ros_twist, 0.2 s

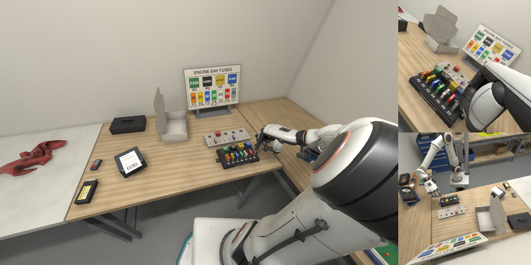R 480 -138 100, 15 24 -96, 79 56 26, 0, tips 30 63 114, 24 69 177, 9 62 106, -15 57 94, -31 55 85. Base. Camera 23 158 641, 72 2 -69, 3 -100 0

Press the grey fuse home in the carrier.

twist: {linear: {x: 0.003, y: -0.002, z: -0.001}, angular: {x: 0.00, y: 0.00, z: 0.00}}
gripper: {position: 0.000}
thumb: {thumb_x: 0.000, thumb_y: 0.000, thumb_z: 0.000}
index: {index_x: 0.000, index_y: 0.000, index_z: 0.000}
middle: {middle_x: 0.000, middle_y: 0.000, middle_z: 0.000}
ring: {ring_x: 0.000, ring_y: 0.000, ring_z: 0.000}
little: {little_x: 0.000, little_y: 0.000, little_z: 0.000}
cmd_vel: {linear: {x: 0.000, y: 0.000}, angular: {z: 0.00}}
